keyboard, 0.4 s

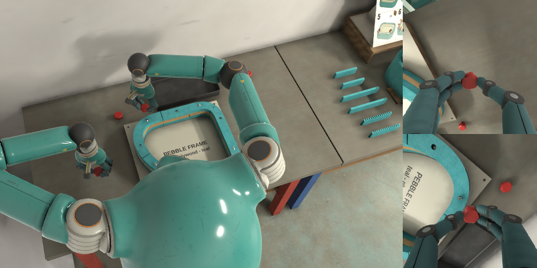R -158 1208 831, 0 100 0, -86 0 51, 22, tips 0 -19 145, 12 19 146, -12 20 146. L -295 1207 571, 0 100 0, -100 0 2, 21, tips 0 20 145, 12 -17 146, -12 -20 146. Base. Camera 1325, 3 86 51, 100 -4 0

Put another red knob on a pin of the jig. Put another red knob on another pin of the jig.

R> x15 L> x15 B -11 -65 -1.3
